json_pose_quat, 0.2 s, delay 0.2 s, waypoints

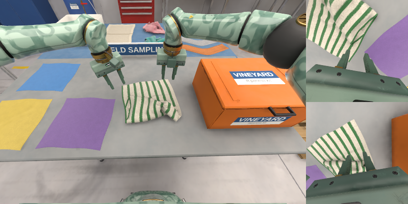R 596 -70 110, 0 1 -100, -4 -100 -1, 35. L 551 155 108, -3 -16 -99, -49 86 -12, 42. Base. Head 0 52. Camera 161 0 470, 62 0 -78, 0 -100 0
{"right": {"position": [0.596, -0.070, 0.110], "rotation": [0.007, -1.000, 0.021, 0.002], "gripper": 0.035}, "left": {"position": [0.551, 0.155, 0.108], "rotation": [0.035, 0.253, -0.964, 0.072], "gripper": 0.042}, "base": [0.000, 0.000, 0.000], "head": [0.000, 0.900]}

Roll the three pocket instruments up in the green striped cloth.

{"right": {"position": [0.606, -0.068, 0.108], "rotation": [-0.001, -0.998, -0.063, 0.001]}, "left": {"position": [0.563, 0.151, 0.106], "rotation": [0.014, 0.159, -0.987, 0.026], "gripper": 0.038}, "head": [0.008, 0.899]}
